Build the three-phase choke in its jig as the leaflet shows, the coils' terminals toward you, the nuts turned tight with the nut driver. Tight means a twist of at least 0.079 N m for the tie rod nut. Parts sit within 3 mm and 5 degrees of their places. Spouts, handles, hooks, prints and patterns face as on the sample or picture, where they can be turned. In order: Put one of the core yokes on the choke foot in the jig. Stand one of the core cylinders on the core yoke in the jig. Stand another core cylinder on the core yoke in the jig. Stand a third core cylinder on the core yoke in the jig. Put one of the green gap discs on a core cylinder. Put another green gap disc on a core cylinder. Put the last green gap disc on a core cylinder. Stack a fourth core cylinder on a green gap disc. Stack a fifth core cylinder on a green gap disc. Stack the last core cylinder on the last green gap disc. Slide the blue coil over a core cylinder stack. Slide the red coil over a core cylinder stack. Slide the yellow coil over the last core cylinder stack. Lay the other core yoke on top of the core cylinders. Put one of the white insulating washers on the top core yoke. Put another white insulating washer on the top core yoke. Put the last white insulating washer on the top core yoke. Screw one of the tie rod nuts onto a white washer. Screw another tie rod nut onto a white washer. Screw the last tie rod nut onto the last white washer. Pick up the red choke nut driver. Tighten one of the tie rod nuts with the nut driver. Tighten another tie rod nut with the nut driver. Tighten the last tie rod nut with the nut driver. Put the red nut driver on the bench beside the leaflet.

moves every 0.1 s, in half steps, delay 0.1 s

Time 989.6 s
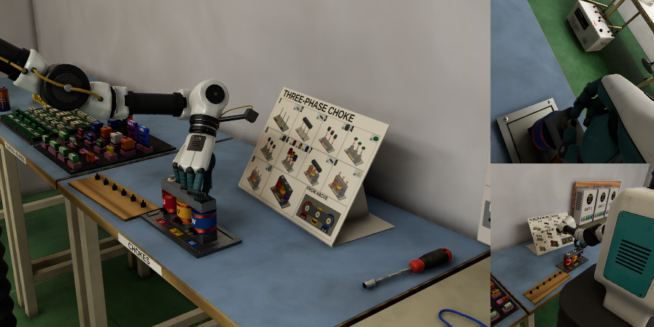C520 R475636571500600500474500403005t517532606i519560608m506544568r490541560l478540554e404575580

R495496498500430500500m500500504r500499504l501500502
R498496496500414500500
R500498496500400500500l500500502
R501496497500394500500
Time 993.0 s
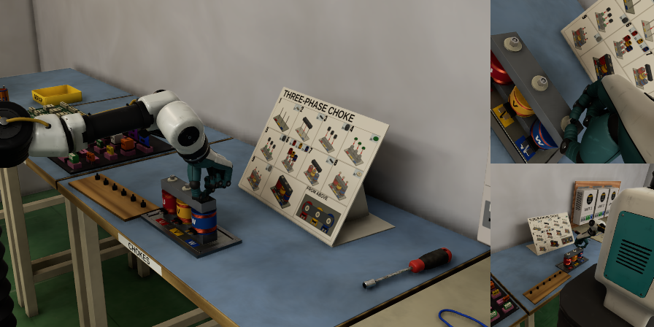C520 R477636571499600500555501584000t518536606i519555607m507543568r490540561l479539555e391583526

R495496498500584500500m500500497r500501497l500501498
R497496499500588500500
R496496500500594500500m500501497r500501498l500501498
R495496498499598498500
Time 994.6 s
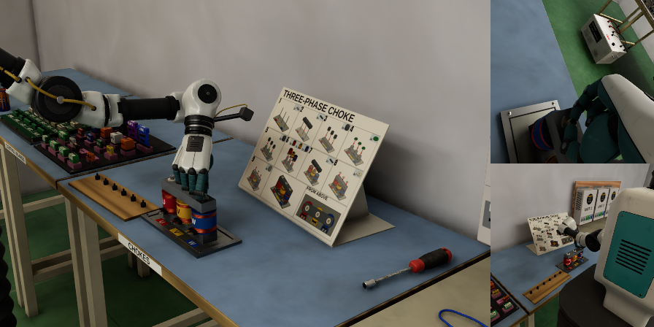C520 R475637571500600500474500403000t518535606i519555608m507545562r490542556l478542550e403577580

R496496500500514500500
hold
hold
Rt500504498i500496498
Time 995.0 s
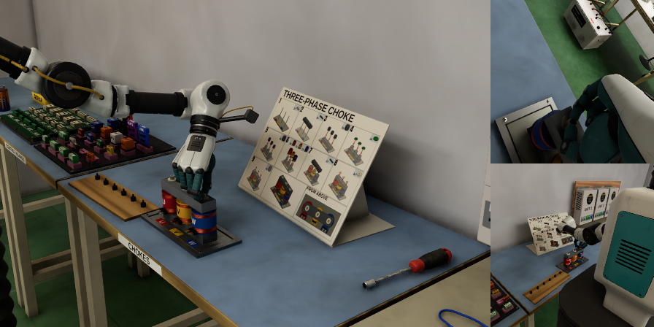C520 R474637571500600500468500405000t518535606i519555608m507545562r490542556l478542550e404574581

Rt500501499i500499499
Rt500499500i500501500
Rt500497500i500503500
hold
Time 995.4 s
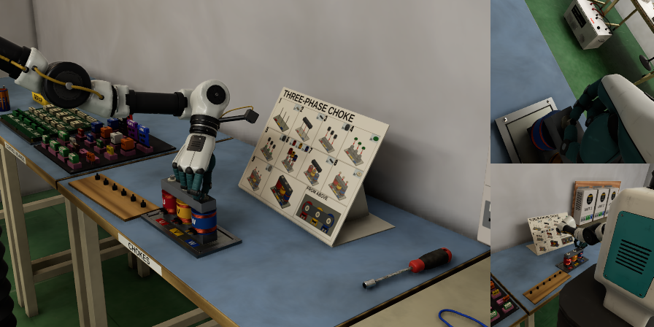C520 R474636571500600500468500405002t518534606i519556608m507545562r490542556l478542550e404574581

Ri500502500
R497496499500494500500t500501500
R497496499500470500500
R497496497500446500500i500502500m500499502r500499501l500499501
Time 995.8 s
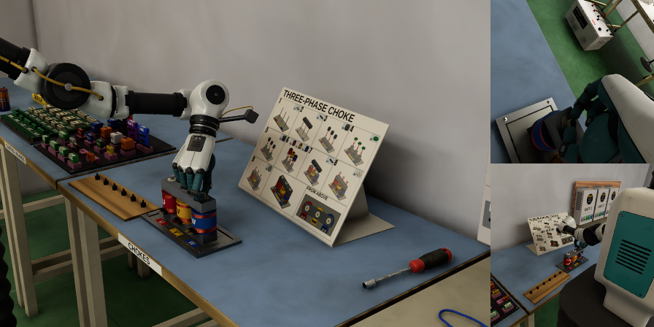C520 R475636571499600500476500403004t517533606i519559608m507545562r490542556l478542550e402577580

R495496498500432500500
R498496496502418499500r500500501
R500496496502402499500
R500496496499392498500
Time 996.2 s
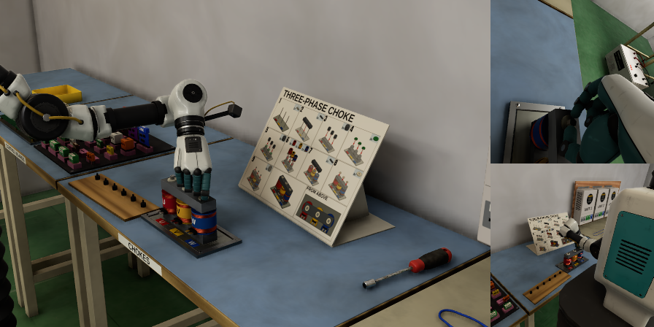C520 R475636570499600501525501403004t518533606i519560608m507544564r490542557l478541551e393589572

R501496497499392498500
R502498499500390500500
R504496500502390499500
R503496503502392499500
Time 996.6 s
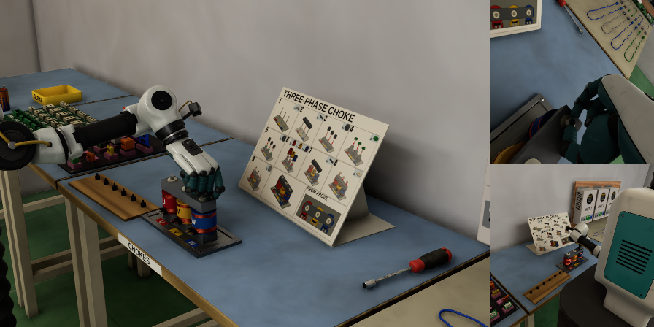C520 R475636570499600499586500449004t518533606i519560608m507544564r490542557l478541551e381599555

R503496503502390499500
R503496503503394501500
R502496504503398501500m500500501r500499502l501500501
R502496504503406501500m500499504r500500503l501499503
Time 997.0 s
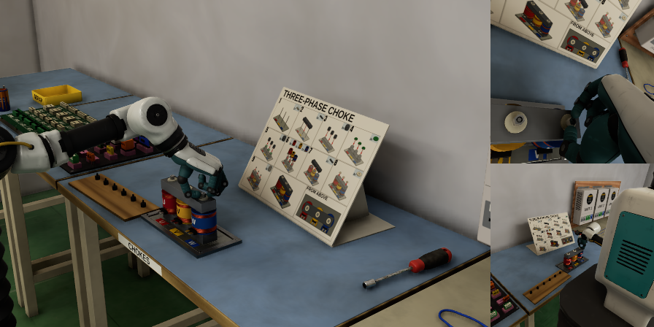C520 R476636570499600499597501523004t518533606i519560608m507544564r490542557l478541551e379595533

R502496504503412501500i499500500m500499506r500500503
R502496505503416501500r500500503
R502496505503416501500m500500503l500500502
R502496504503418501500r500500502
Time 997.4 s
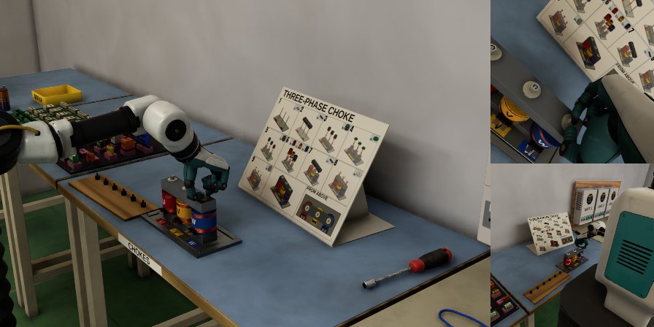C520 R476636571500600499558501581003t518533606i518560607m507543570r490541562l479540555e388585526

R499496503503434501500r500499502l500500502
R497496503502466499500
Rm500500501r500499501l500500502
Rr500500501
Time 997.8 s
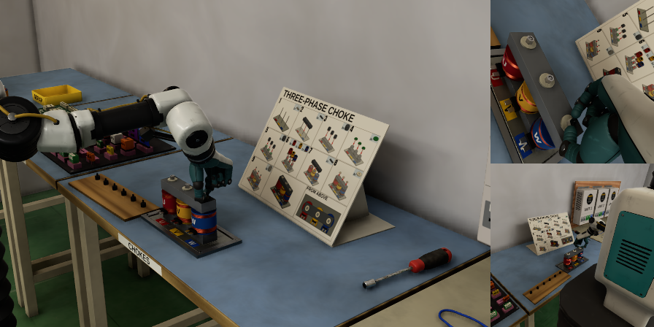C520 R477636571500600500531500595003t518533606i518560607m507543571r491541563l478540557e394582529

hold
R498496501
Rt500505500i501495500m500500503r500500502l501499502
hold
Rt500499500i501495500
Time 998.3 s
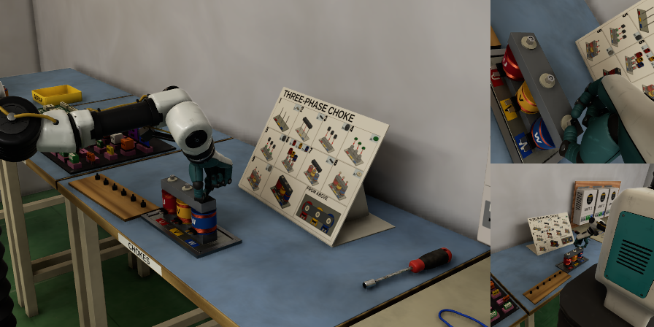C520 R477636571500600500532500595001t517535606i519558608m507543573r491540565l479539559e394582530

Ri499500500
Rt500501498i500498498m500500499r499500499l500500499
Rt501505497i501496497m500500497r499500497l500500498
R497496499500506500500l501500497
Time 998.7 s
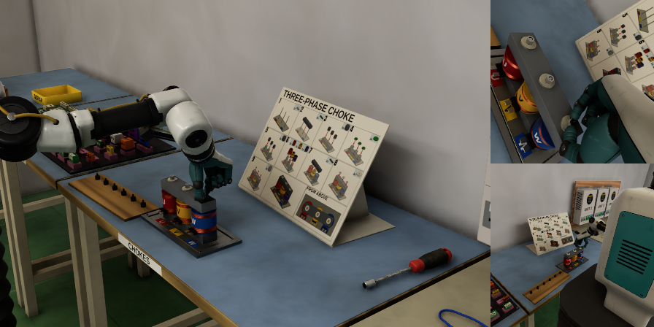C520 R477636571500600500532500595001t517534606i519557608m507543574r490540566l479539560e394582530

R497496499500534500500t501505498i501495498m500500497r500500497
R497496497498564501500m500500497r500500497l501501497
R497496497500578500500m500500497
R495496498499582498500t500505498i501494497m500500497r500500497l500500498
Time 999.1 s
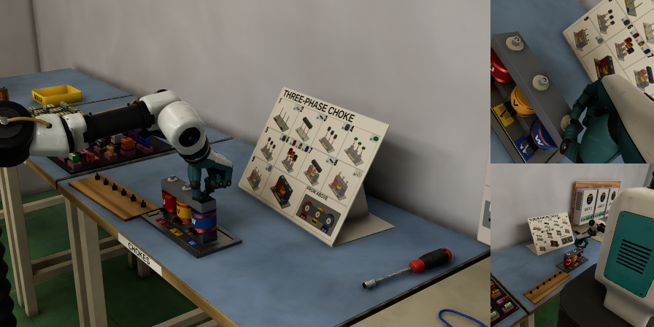C520 R477636571499600500553501585000t518535605i519556607m507543570r490540562l479539556e390584526

R495496498499584498500m500500497l500500498
R496496500500590500500m500500497r500501497l500500498
R496496500500596500500m500500497l500501498
R495496498500602500500
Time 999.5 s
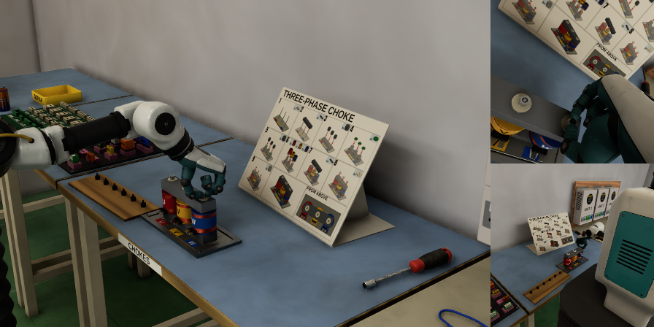C520 R476636570499600500592500540000t517536606i519556608m507543566r490540559l479540553e381591527

R495496498498606501500m500501498r500501498l500501499
R496496500498608501500
R494496501497610499500
R494496501497608499500m500501499r500501499l500501499
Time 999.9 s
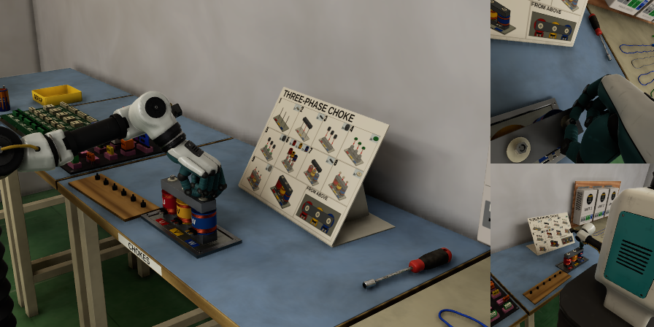C520 R476636570499600501594501466000t517535606i519556608m507544564r490542557l478541552e379599546

R494496501498610501500
R495496502499610503500
R495496502498608501500
R495496502498598501500
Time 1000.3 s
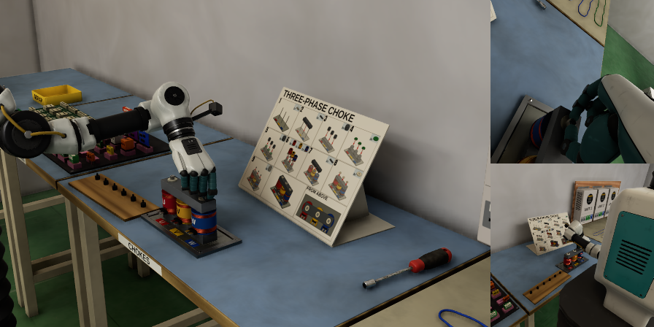C520 R475637570500600501543501410000t517535606i519555608m507545563r490542556l478542551e387594566

R495496502500582500500
R496496502500572500500
R496496502500556500500
R496496502500530500500
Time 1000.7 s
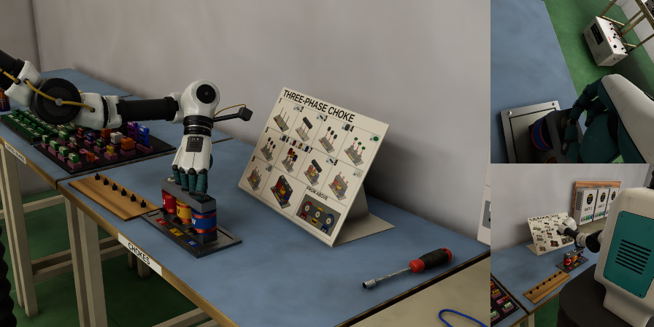C520 R474637571500600500476500403000t517535606i519555608m507545563r490542556l478542551e403576580

hold
hold
Rt502505498i500496498
Rt501502499i500499499
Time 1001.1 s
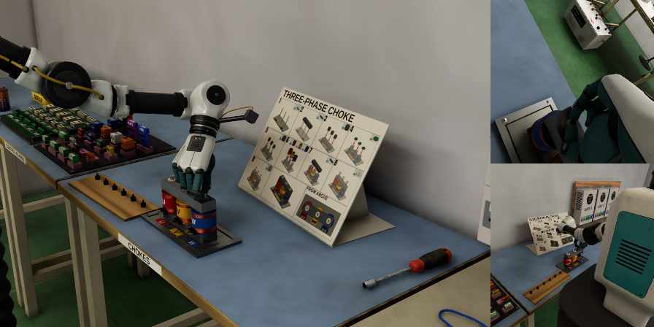C520 R474637571500600500468500405000t517535606i519555608m507545563r490542556l478542551e404574581

Rt500499500i500501500
Rt499497500i500503500
hold
Rt500498500
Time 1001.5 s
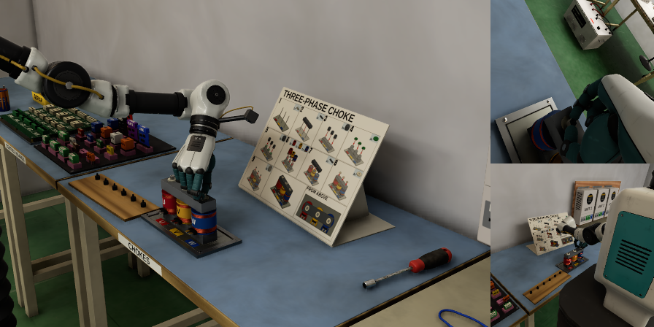C520 R474637571500600500468500405002t517534606i519557607m507545563r490542556l478542551e404574581

R496496500500496500500t500501500
R497496499500476500500
R497496497500450500500
R497496497500434500500i500502500m500499503r500499502l500499502
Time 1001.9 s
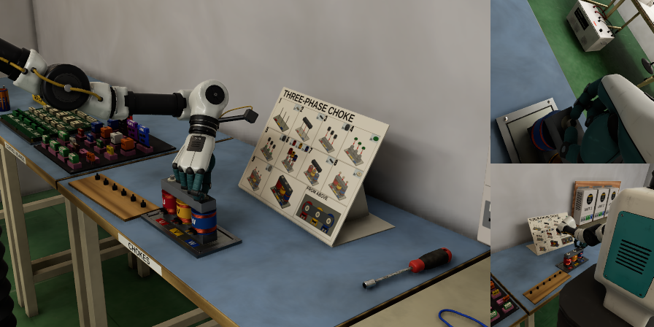C520 R475637571500600500474500403004t516533606i519558607m507545563r490542556l478542551e403577580

R497496497502420499500
R498496496502404499500t501500500
R500496496500396500500r500500501
R501496497500392500500
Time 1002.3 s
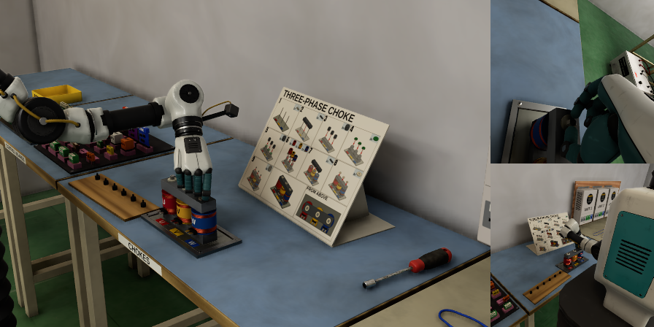C520 R475637570499600501531501405004t517533606i519560607m507544566r490541558l478541553e390592569

R502496499502390499500
R503496501502392499500
R503496503502392499500
R503496503502390499500
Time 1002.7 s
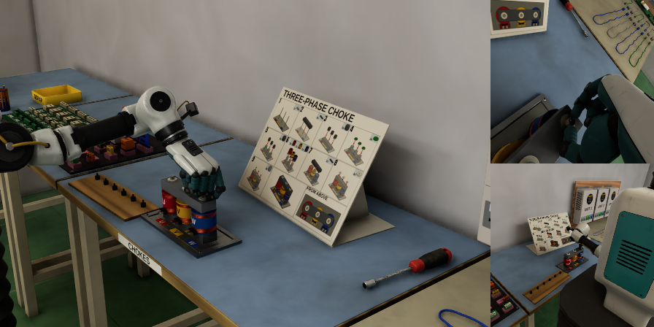C520 R475636570499600500589501454004t517533606i519560607m507544566r490541558l478541553e379599550

R503498503502394499500
R502496504502398499500
R502496504503404501500m500500502r500500502l501500502
R502496504503412501500
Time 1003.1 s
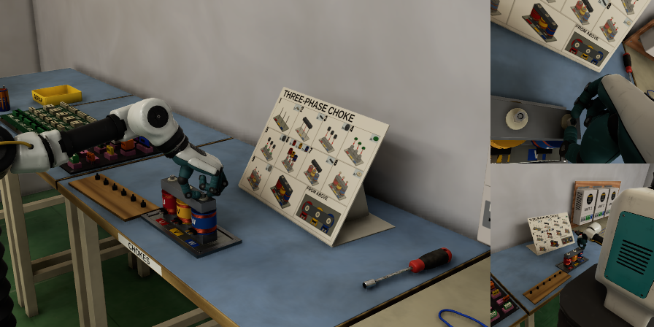C520 R476637570500600499596501529004t517533606i519560607m507544566r490541558l478541553e380593530

R502496504503416501500m500500504
R502496504503418501500r500500502l500499501
R502498504501418502500
R500496504503428501500i499501501r500499501l500499501
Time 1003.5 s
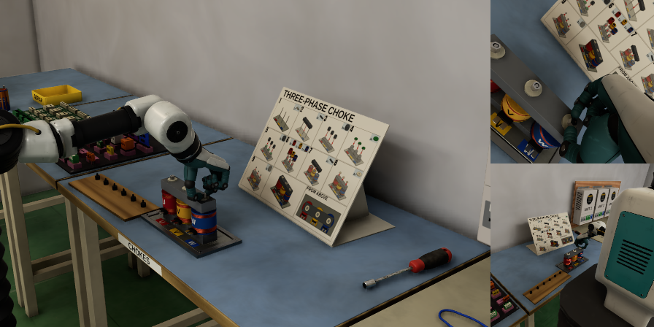C520 R476637571500600499561501579004t517533606i519560607m507544570r490541561l478540555e388585525

R498496505503458501500
R497496503500486500500
hold
hold
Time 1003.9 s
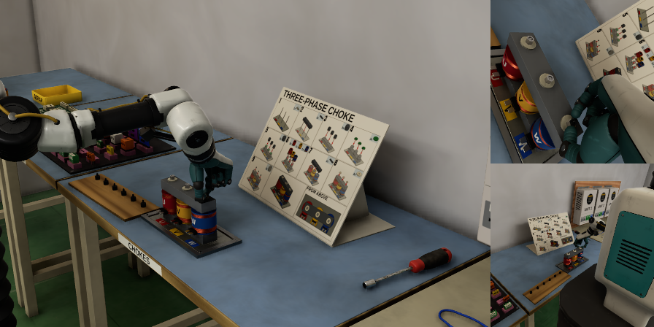C520 R477636571499600500532500595004t517533606i518560608m507544570r490541562l478539556e394582530

hold
hold
hold
Rt500505500i500495500m499500504r500500504l501500504
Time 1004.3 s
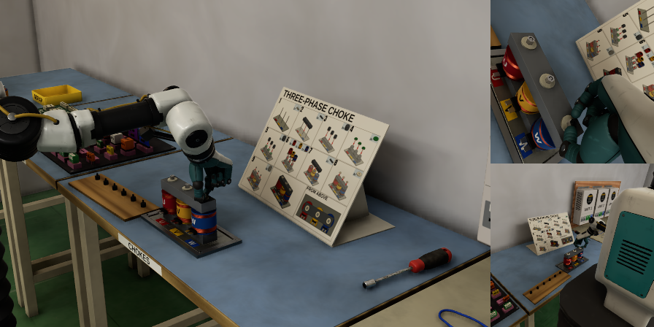C520 R477636571499600500532500595004t517533606i518561608m507544570r490541562l478539556e394582530

hold
Rt500499500i500495500m500500503
Rt500498500i500499500
Rt501501499i501498499
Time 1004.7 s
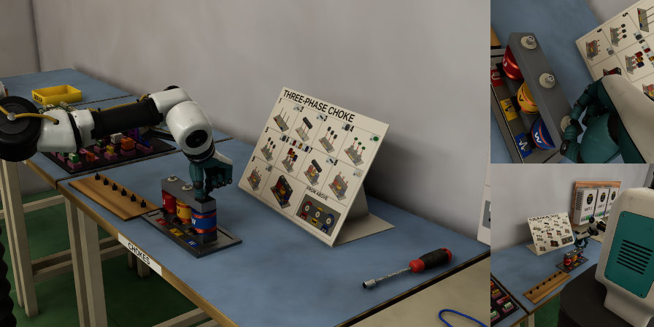C520 R477636571500600500532500595001t517534607i518557608m506544574r490541566l479539560e394582530

Rt501505498i501497498m500500497r500500497l500500497
R497498499500510500500t501504498
R497498499500540500500i500497499m500500497r500500497
R497496497499568498500t500503499m500500497r500500497l500500498
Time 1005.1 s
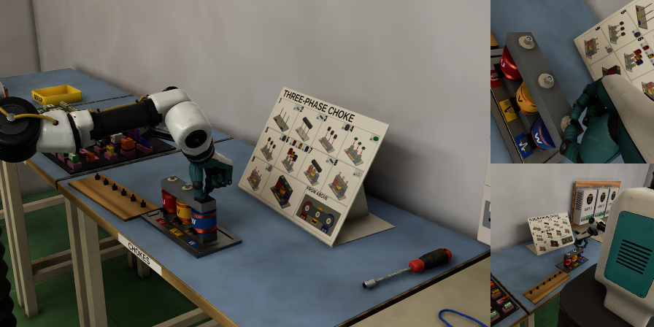C520 R477637571499600500537500593000t518535606i519556607m506544571r490540563l479539557e394582529

R497496497499582498500t500504499i500496499m500500497l501501498
R497498497499584498500t500505498i501495498m500500497r500500497l501501498
R497498497500584500500i501494497m500500497r499500497l500501498
R495498498500590500500t501506497m500500497l500500498
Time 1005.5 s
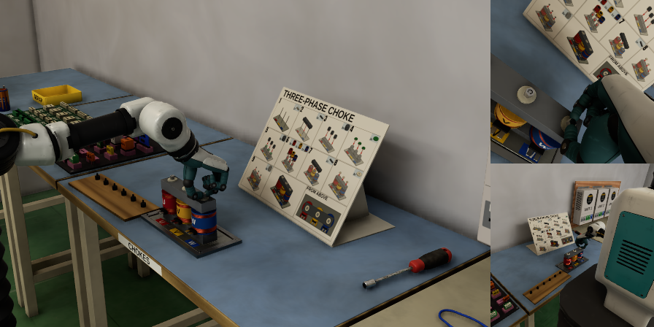C520 R476636571500600500582500558000t517535606i519556608m507544567r491541560l479540555e384588525

R495498498499598498500m500500497r500501498l500500498
R495498498497602499500m500500497r500501498l500501498
R495498498498606501500m500501498
R494498501498608501500
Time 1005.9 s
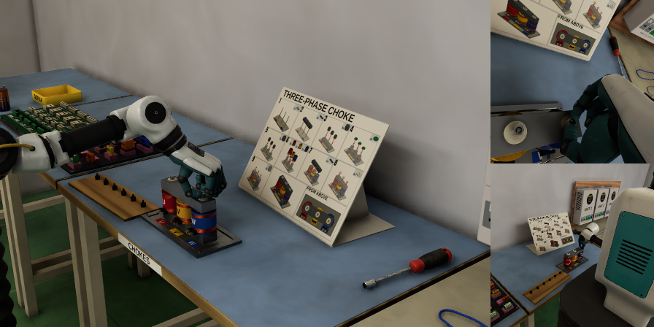C520 R476636570500600501600500491000t518535606i519556608m507544564r490541557l478541552e378597536

R494498501498608501500r500501499l500500499
R494498501498608501500
R495498502498610501500
R495496502498610501500
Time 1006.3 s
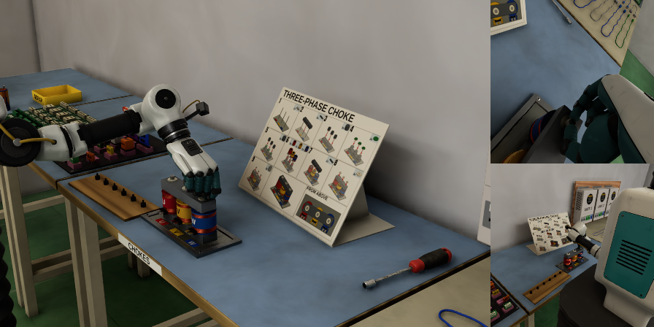C520 R475637570500600501556501417000t518535606i519555607m507545563r490542556l478541551e385596563

R495496504498606501500
R495496504498594501500
R497496503500578500500
R497496503500568500500
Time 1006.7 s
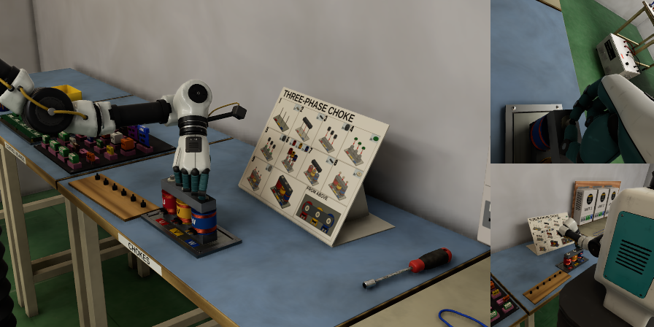C520 R474637571499600500498500400000t517535606i519555607m507545563r490542556l478541551e395586575

R496496502500552500500
R498496501502526499500
hold
R497496499
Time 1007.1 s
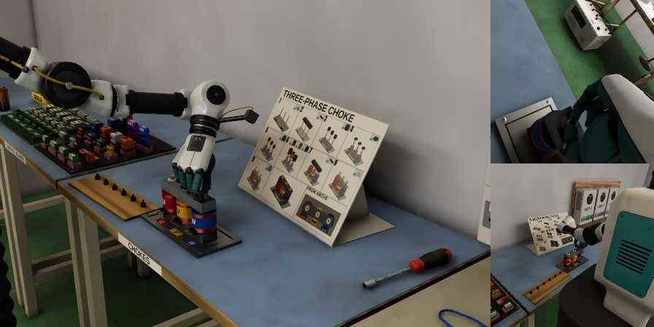C520 R474637571499600500468500405000t517535606i519555608m507545563r490542556l478541551e404574581

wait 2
Rt500503499i500497499
Rt500499500i500499500
Rt500498500i500502500
Rt501497501i500503500
Rt501498500
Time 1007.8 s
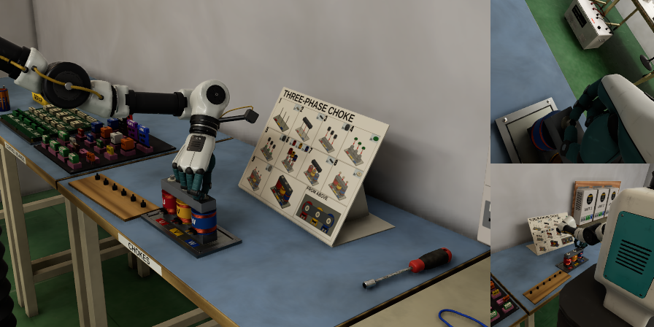C520 R475636571500600500468500405002t517533606i519556608m507545563r490542556l478541551e404575581

hold
R496498500500486500500t500499499
R496496500500460500500t499501500
R495496498500442500500i499503500m500500501r500500501l500500501
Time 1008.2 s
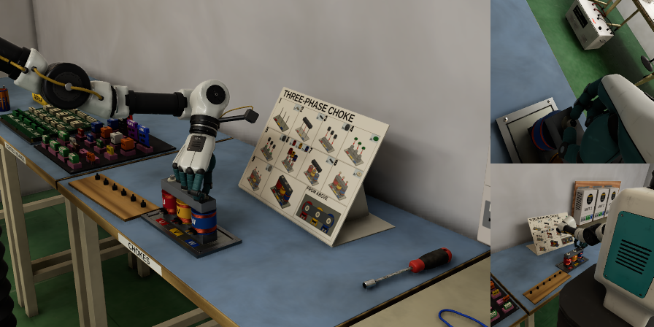C520 R475637571500600500472500404005t518531606i519558608m507545563r490542556l478541551e403576580

R497498497500430500500t500502500
R498498496500414500500m500499502r500499502
R501498497500400500500m500499502l500499501
R501498497499392498500
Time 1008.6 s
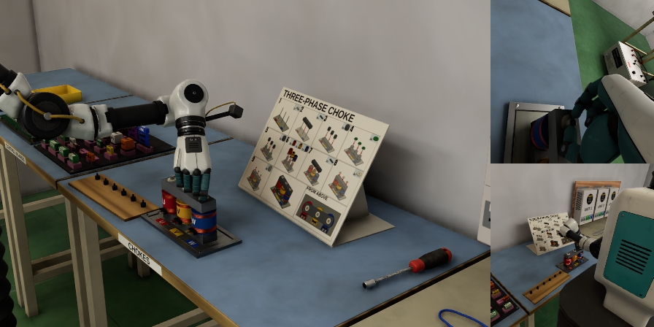C520 R475637570499600500530500405004t517533606i518561607m507544565r490541558l478541552e388594568

R501498497502390499500
R502496499502392499500i500500501
R503496501502390499500
R503498501502390499500
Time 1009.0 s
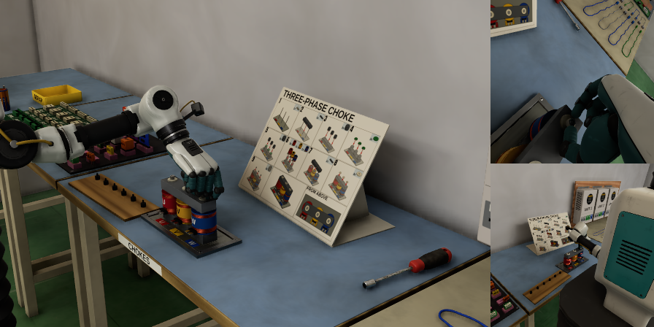C520 R475637570499600500584501445004t517533606i518561607m507544566r490541558l478540553e380599553

R503498503502392499500
R502498504503396501500
R502498505503400501500
R501498506503406501500
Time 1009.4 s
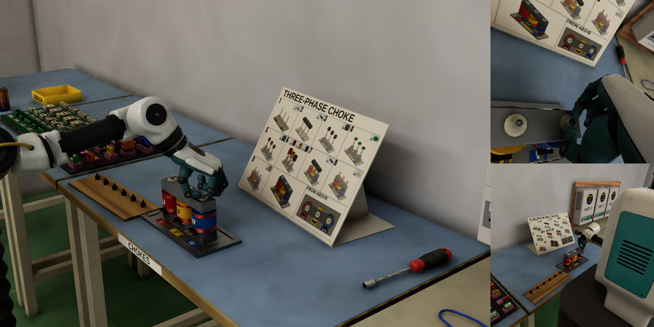C520 R476636570500600499598500520004t517533606i518561608m507544566r490541558l478540553e379595532

R500498504503414501500
R500498504503418501500
R501498502500416500500
R501498502500418500500
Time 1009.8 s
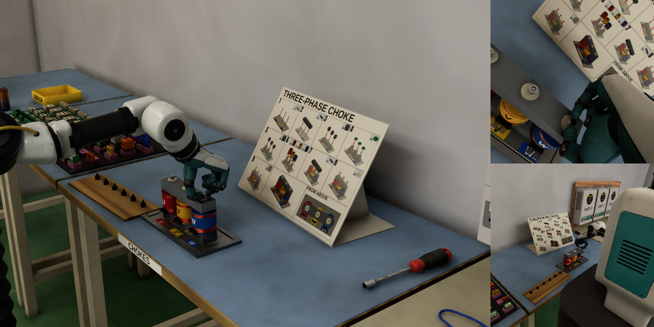C520 R476636571499600500567500574004t517533606i518560608m507544566r490541558l478540553e386586525

R500498504502442499500
hold
hold
R496496500
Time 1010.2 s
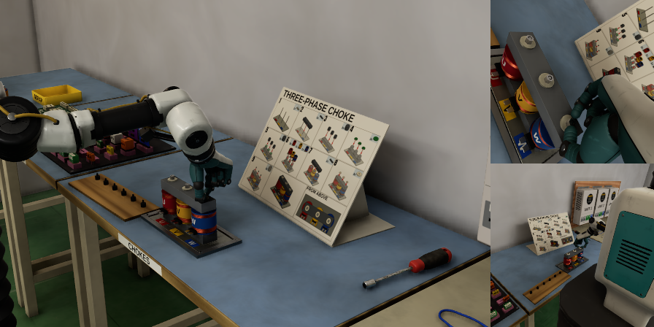C520 R477637571500600500532500595003t517533606i518560607m507544566r490541558l478540553e394582530

hold
hold
hold
Rt500504500i500495500m500500509r500499508l501499507
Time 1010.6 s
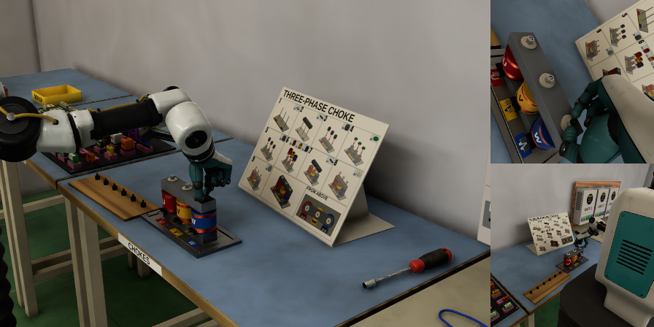C520 R477636571500600500532500595004t517533606i518560608m507544566r490541558l478540553e394582529

hold
Rt500499500i501495500
Rt500499499i500499499
Rt500501499i500499499m500500498r500500498l501500499
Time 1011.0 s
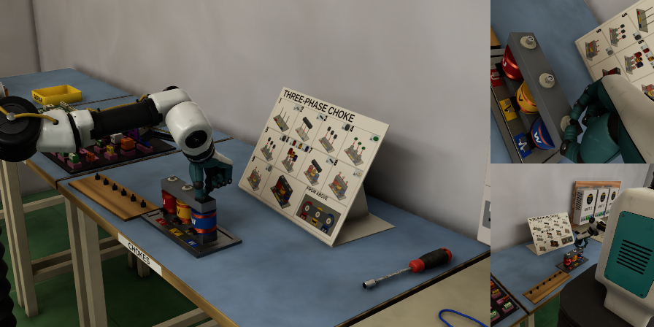C520 R477636571500600500532500595001t517534606i519556608m507544574r490540566l478539559e394582529

Rm500500497r500500497l501500497
Rt500503499m500500497
Ri500498500m500500497r500500498l500500498
Rm500500497r500501498l500501498
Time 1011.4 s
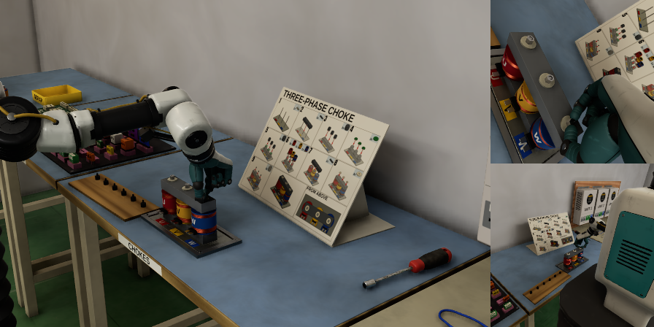C520 R477636571500600500532500595001t517535606i519557608m507544571r490540563l479539557e394582529

Rt501502499
R498498501498502501500
R497498499498530501500
R497498499500562500500
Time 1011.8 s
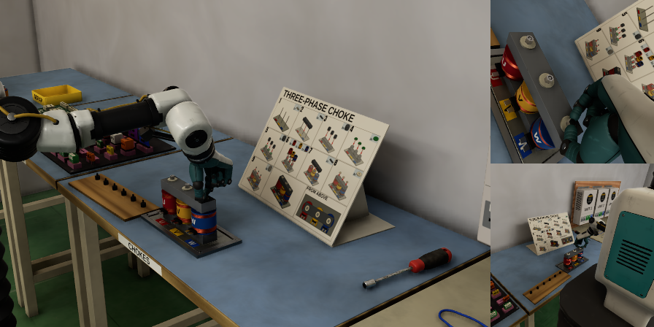C520 R477636571500600500534500594000t518534606i519556608m507544569r490541561l479540555e394582530

R495498498500580500500
R495498498500584500500
R495498498499584498500
R497498497499588498500
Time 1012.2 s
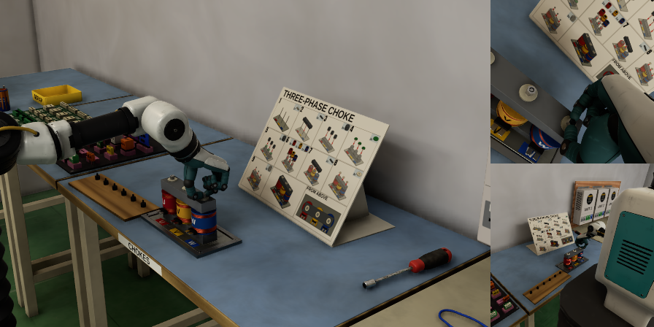C520 R476636570499600500579501561001t518535606i518556608m507544569r490541561l479540555e385587525

R496498500499594498500
R496498500497602499500
R494498501497608499500
R494498501498610501500
